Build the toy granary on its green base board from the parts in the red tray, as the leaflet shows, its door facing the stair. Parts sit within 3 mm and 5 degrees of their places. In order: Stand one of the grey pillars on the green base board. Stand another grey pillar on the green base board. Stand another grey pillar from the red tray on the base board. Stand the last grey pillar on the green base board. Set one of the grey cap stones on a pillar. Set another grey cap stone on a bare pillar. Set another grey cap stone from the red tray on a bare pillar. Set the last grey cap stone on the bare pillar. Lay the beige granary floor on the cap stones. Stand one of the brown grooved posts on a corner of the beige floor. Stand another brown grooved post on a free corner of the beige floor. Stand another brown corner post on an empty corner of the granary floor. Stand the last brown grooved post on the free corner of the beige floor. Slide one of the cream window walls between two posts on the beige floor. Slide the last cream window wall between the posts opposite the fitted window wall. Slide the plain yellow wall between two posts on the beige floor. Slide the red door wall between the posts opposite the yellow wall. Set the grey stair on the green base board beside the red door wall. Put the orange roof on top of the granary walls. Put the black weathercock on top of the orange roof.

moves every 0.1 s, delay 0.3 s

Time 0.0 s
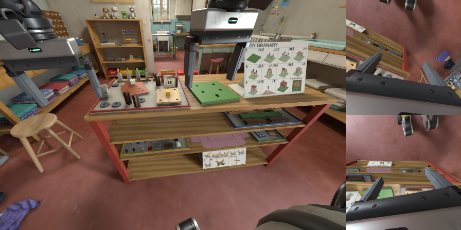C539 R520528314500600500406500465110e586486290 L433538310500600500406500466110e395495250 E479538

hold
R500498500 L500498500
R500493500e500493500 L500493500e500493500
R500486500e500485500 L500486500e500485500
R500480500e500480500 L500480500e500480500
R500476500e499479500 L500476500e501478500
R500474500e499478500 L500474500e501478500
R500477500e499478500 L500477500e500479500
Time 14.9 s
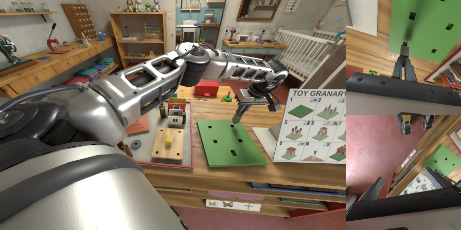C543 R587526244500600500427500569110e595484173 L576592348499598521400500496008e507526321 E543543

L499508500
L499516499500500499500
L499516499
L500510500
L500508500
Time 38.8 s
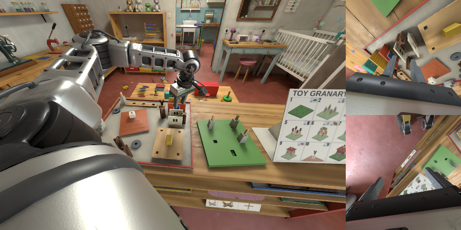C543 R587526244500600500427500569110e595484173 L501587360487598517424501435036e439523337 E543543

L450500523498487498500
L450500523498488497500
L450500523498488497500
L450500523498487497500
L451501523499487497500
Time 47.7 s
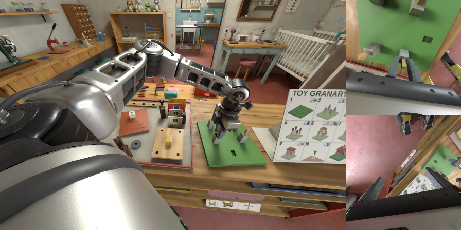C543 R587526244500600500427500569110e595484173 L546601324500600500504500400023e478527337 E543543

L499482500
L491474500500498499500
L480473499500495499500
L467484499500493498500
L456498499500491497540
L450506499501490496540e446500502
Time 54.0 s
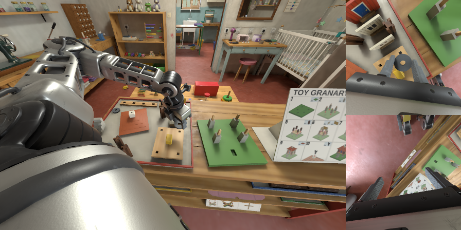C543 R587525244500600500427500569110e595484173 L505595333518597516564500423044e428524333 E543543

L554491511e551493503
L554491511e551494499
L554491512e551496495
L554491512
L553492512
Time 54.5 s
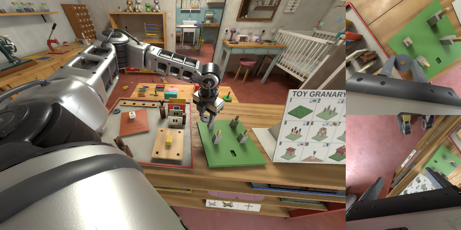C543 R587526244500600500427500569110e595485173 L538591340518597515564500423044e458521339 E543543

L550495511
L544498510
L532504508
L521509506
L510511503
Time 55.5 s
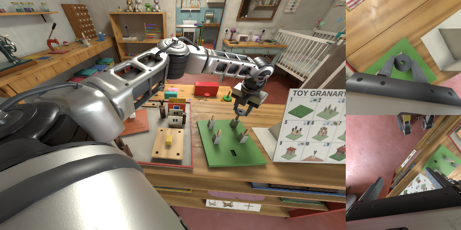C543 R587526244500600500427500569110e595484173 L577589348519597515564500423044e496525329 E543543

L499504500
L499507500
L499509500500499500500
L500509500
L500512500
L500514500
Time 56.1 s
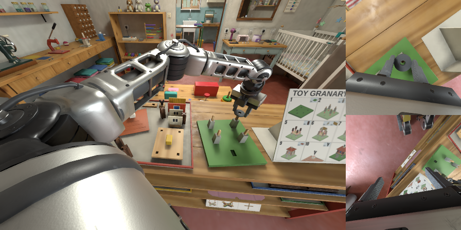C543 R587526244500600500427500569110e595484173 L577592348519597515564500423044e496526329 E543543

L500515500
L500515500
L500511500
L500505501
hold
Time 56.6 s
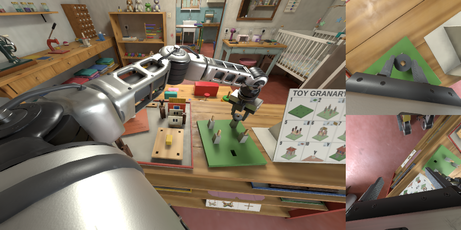C543 R587526244500600500427500569110e595484173 L577598348519597516564500423044e497530329 E543543

L499501500
hold
hold
L500501500500500500516
hold
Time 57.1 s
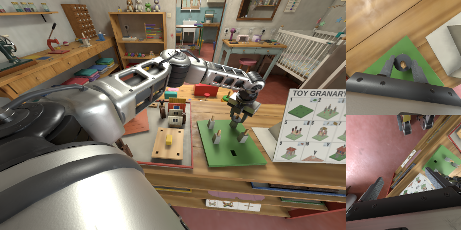C543 R587526244500600500427500569110e595484173 L577601348519597516564500423044e497531329 E543543

hold
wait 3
L500491500
L496481499
L483475497499501501500
L469475493499502502504
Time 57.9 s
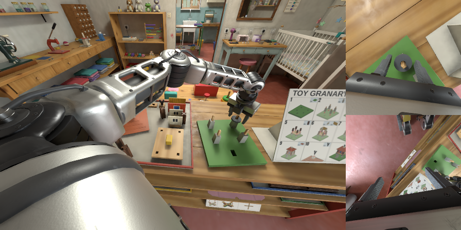C543 R587526244500600500427500569110e595484173 L577601348519597516564500423060e497531329 E543543

L457482491499503502500
L449490490498503502500
L446496489498502502500e449490513
L445499489498502502500e450492509
L445500489498503502500e451494505
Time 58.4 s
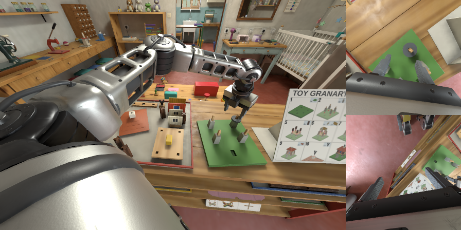C543 R587526244500600500427500569110e595484173 L567591346518597515563500422064e484523335 E543543

L445500489498503503500
L445500488498503503500
L445500488498502503500
L445500489498502502500
L445500489498503502500
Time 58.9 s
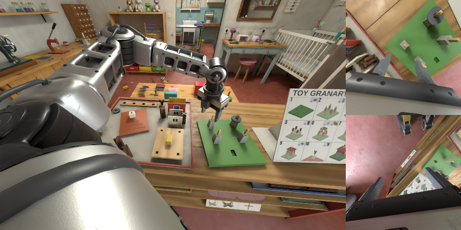C543 R587526244500600500427500569110e595484173 L535589340515598511558500419064e457520339 E543543

L445500489498503503500
L445500489499503503500
L445500489499502503500
L445499489498502503500
L446499489498503502500
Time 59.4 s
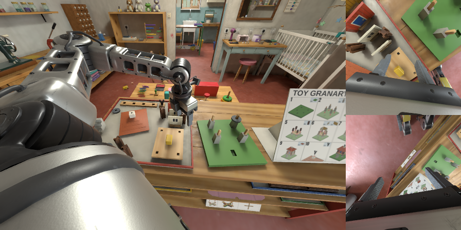C543 R587526244500600500427500569110e595484173 L506588334512599507554500416064e428524333 E543543

L445500489499503502500
L445500491499502503500e459524448
L445500492498502503500e466525444
L445501493498503503500e473523442
L444503493499503503500e479518440
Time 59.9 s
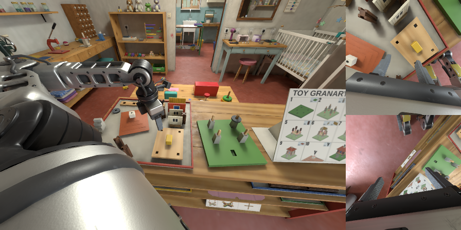C543 R587526244500600500427500569110e595484173 L477588328509599505550500414064e400534313 E543543

L445505490499503503500e484514439
L447508487499502503500e488502439
L448514486499502503500e492490441
L451520487499503503500e496483449
L460527490e499476465
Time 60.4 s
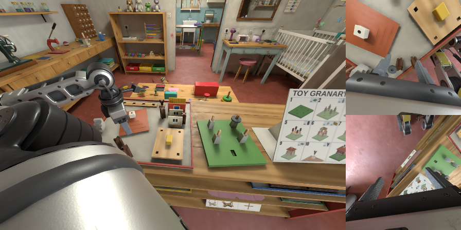C543 R587526244500600500427500569110e595484173 L447589323505600502546500411064e386545281 E543543

L471531494499502502500e498472483
L482528497e499476499
L492523499500501501500e499482506
L498516500500501501500e498488509
L499510500e499492507
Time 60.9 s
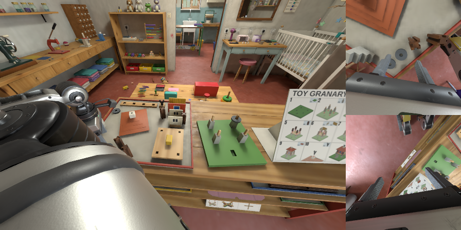C543 R587526244500600500427500569110e595484173 L424601317501600500542500409064e384536258 E543543

Le500497503
L501501500
hold
hold
L499506500e500497504
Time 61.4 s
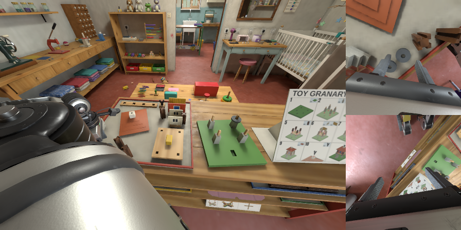C543 R587526244500600500427500569110e595484173 L422609317500600500541500409064e383530261 E543543

L499512500e500493509
L499516500500499500500e500492512
L500517500e500492514
L500513500e500492512
L500508500e501493511
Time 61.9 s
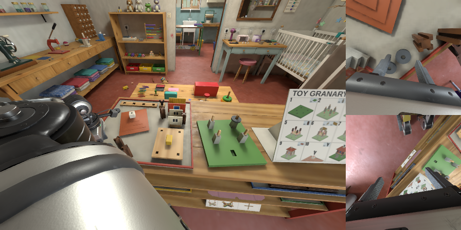C543 R587526244500600500427500569110e595484173 L422611317500600500541500409064e383528263 E543543

L500504500
hold
hold
L500500500500500500460
L500500500500500500460
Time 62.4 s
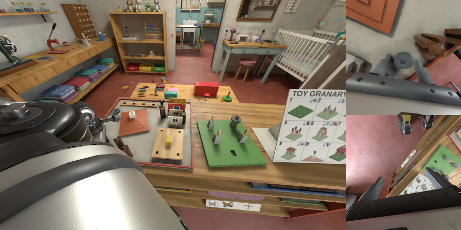C543 R587526244500600500427500569110e595484173 L422618317500600500542500409064e383525269 E543543

L500500500500500500460
L500500500500500500490
L500500500500500500490
L500500500500500500490
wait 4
L500493500
L500484500
L500475500
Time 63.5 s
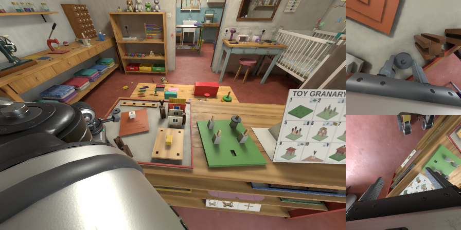C543 R587526244500600500427500569110e595484173 L422618317500600500542500409045e383525269 E543543

L501467501e501491486
L510461502e501493491
L521460505e500496502
L535469509e499501523
L547482511
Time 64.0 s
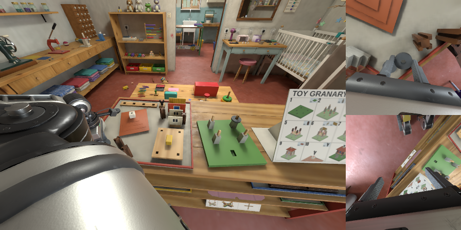C543 R587526244500600500427500569110e595484173 L422607317500600500542500409045e384522264 E543543

L553491513
L555495513
L555496513
L554497513
L553497513
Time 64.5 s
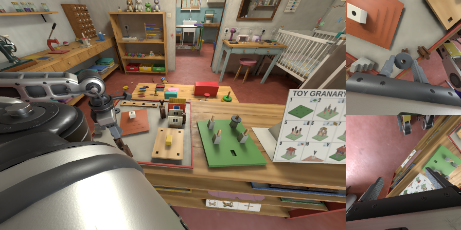C543 R587526244500600500427500569110e595484173 L442593322499600500542500409045e385522280 E543543

L554497512
L554497512
L554497513
L554497513
L554497513e550505533
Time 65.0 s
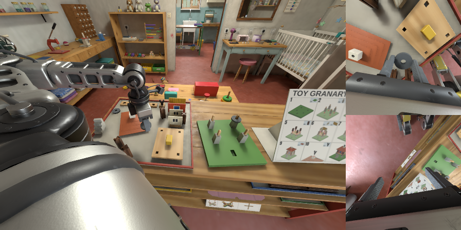C543 R587526244500600500427500569110e595484173 L471591329499600500542500409045e401529314 E543543

L554497512
L554496513
L553497513
L553497513
L554496512
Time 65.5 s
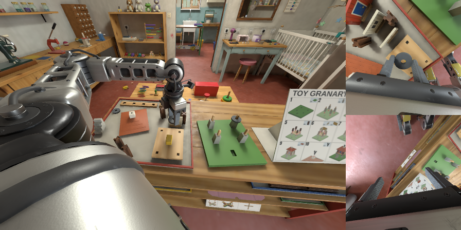C543 R587526244500600500427500569110e595484173 L500590336499600500542500409045e428534334 E543543

L553496512501501499500
L549498512
L543499511
L534502509
L524505506
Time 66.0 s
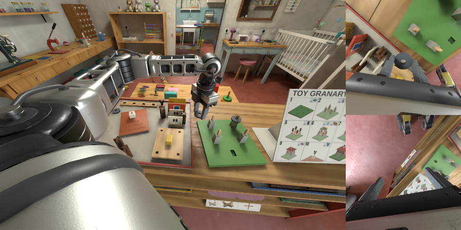C543 R587526244500600500427500569110e595484173 L529588342499600500542500409045e457535340 E543543

L512508503
L503508501
hold
L500501501
hold
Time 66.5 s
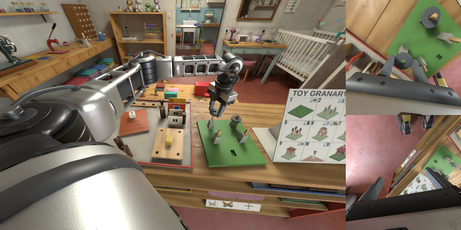C543 R587526244500600500427500569110e595484173 L545590346500600500541500409045e474536338 E543543

L500500500
hold
L500503500
L500507499
L500509499
L500509500
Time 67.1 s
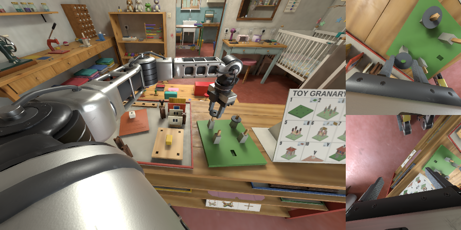C543 R587526244500600500427500569110e595484173 L545591346500600500541500409045e474537338 E543543

L500511500
L500514500
L500516500
L500515500
L500510500
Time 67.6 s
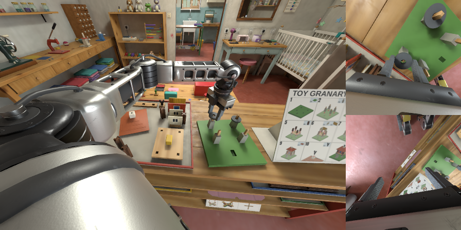C543 R587526244500600500427500569110e595484173 L545595346500600500541500409045e474539338 E543543

L500505500
L500502500
hold
hold
L500501500500499500515
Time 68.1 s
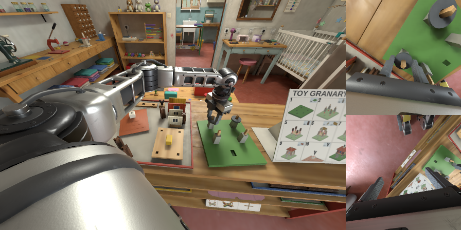C543 R587526244500600500427500569110e595484173 L545602346500600500541500409045e474542337 E543543

hold
L500501500500500500500
hold
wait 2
L498491500
L494483499
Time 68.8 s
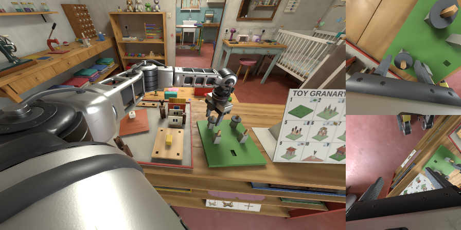C543 R587526244500600500427500569110e595484173 L545602346500600500542500409060e474542337 E543543

L478484496
L461490493500500500504
L450495491e449494504
L447498489e446495500
L446500489e446495496
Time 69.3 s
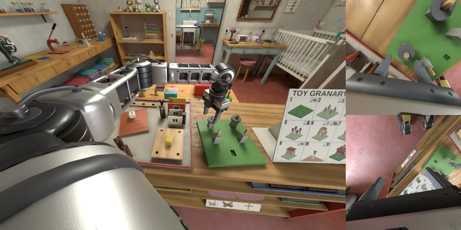C543 R587526244500600500427500569110e595484173 L541597345500600500542500409060e469540338 E543543

L445501489
L445500489
L445500489
L445500490
L445500490
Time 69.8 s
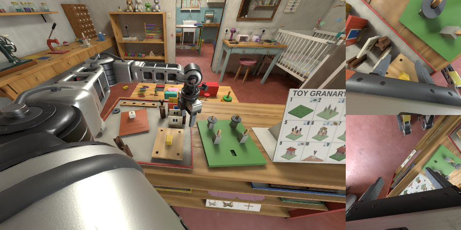C543 R587526244500600500427500569110e595484173 L513596340501600501542500409064e441537338 E543543

L446499490
L446499489
L446500489
L445500490
L445500490e463487447
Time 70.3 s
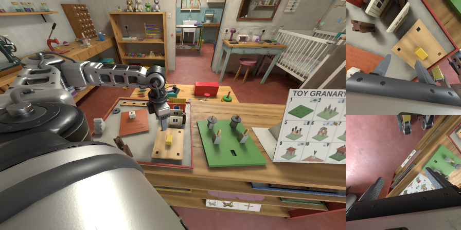C543 R587526244500600500427500569110e595484173 L480595334500600501542500409064e412533324 E543543

L446500490e470489445
L446500490e475488442
L445500489e481487441
L445500489e488487444
L445501490e493489447
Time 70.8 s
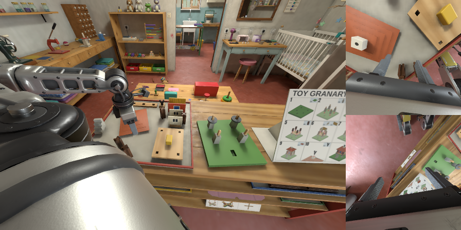C543 R587526244500600500427500569110e595484173 L451595328500600501542500409064e391525297 E543543

L446504490e497492451
L448508490e500495459
L454515491e501498471
L463521493
L476523496e501497499
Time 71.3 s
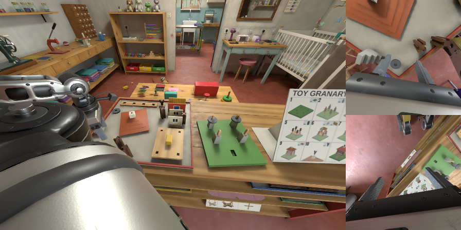C543 R587526244500600500427500569110e595484173 L422596323501600500542500409064e384519267 E543543

L488521498e501493509
L496515499e501495511
L499509500e500500506
L500504500
hold
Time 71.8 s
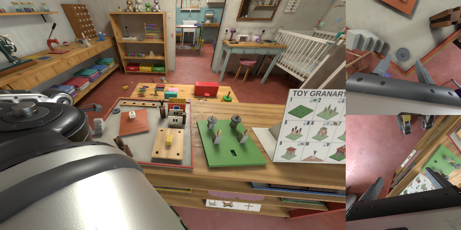C543 R587526244500600500427500569110e595484173 L407606320500600500542500409064e384517260 E543543

hold
L500500500
L500501500
L499506500
L499512501
L499516501e500500513
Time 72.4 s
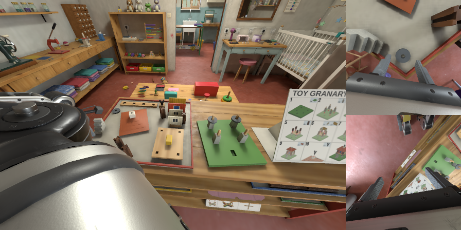C543 R587526244500600500427500569110e595484173 L407609320500600500542500409064e384517262 E543543

L500517500e501495517
L500514500
L500509500
hold
hold
